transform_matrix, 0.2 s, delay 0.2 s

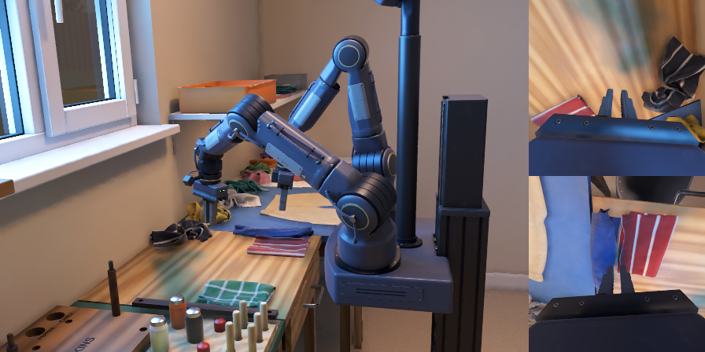R 349 -202 879, 14 0 -99, -17 98 -3, 11. L 546 -70 866, 7 -3 -100, 86 -50 7, 14. Base. Camera -9 1355 1353, 25 -94 -23, -97 -25 -4
right matrix: -0.974 -0.174 0.144 0.349 -0.176 0.984 0.000 -0.202 -0.142 -0.025 -0.990 0.879; gripper: 0.011
left matrix: 0.505 0.861 0.068 0.546 0.863 -0.504 -0.029 -0.070 0.009 0.074 -0.997 0.866; gripper: 0.014
base: 0.000 0.000 0.000

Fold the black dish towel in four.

right matrix: -0.959 -0.236 0.155 0.359 -0.239 0.971 -0.002 -0.204 -0.150 -0.039 -0.988 0.886
left matrix: 0.255 0.961 0.105 0.576 0.966 -0.249 -0.067 -0.049 -0.038 0.118 -0.992 0.865; gripper: 0.018
